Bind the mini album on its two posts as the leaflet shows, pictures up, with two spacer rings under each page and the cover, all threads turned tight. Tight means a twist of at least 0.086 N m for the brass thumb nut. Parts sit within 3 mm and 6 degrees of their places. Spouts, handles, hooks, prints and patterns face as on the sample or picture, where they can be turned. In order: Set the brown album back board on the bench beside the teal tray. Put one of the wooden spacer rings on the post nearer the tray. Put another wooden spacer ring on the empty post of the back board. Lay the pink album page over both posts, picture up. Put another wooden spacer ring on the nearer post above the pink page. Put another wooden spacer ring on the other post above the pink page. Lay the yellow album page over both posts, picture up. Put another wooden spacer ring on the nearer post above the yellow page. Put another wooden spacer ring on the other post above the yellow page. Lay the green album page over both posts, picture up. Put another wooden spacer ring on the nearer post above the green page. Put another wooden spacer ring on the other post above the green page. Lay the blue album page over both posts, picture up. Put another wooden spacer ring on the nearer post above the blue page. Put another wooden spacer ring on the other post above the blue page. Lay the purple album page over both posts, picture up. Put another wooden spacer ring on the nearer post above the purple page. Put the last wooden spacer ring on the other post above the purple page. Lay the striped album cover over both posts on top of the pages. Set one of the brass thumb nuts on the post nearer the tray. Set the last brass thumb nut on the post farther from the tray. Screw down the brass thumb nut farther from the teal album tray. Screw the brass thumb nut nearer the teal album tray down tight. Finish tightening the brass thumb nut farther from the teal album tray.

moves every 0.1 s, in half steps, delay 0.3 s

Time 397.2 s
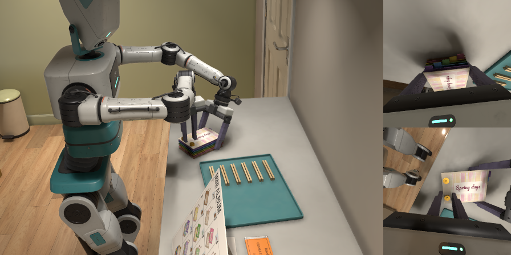C529 R485722617500600500591500542029e479647541 L503737633465590474560500420111e467655691

R485498520500480500500
R488500514500486500500
R495500509500484500500
R498500504500450500500
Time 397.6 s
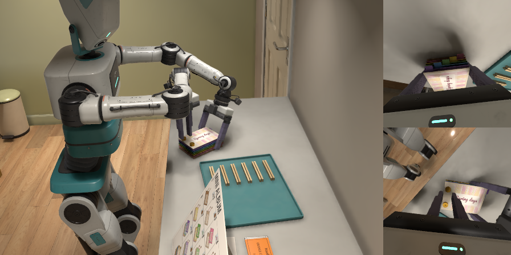C529 R480721623500600500580500560029e479647547 L503737633465590474560500420111e467655691

R498500501500416500500
R500500500501400502500
R500500500501396502500
R500500500500396500500
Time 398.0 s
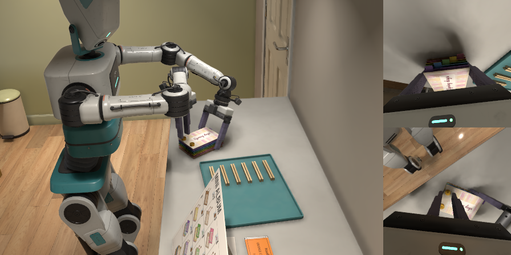C529 R479721624500600500559500581029e479647550 L503737633465590474560500420111e467655691

R500500500500396500500
R500500500500396500500
R502500499500396500500
R500500500500396500500
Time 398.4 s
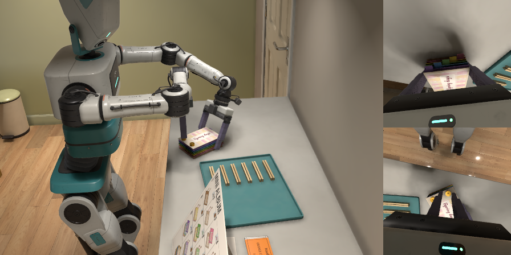C529 R479721624500600500485500599029e479646550 L503737633465590474560500420111e467655691

R500500500500396500500
R500500500500396500500
R500500500500396500500
R500500500501396502500
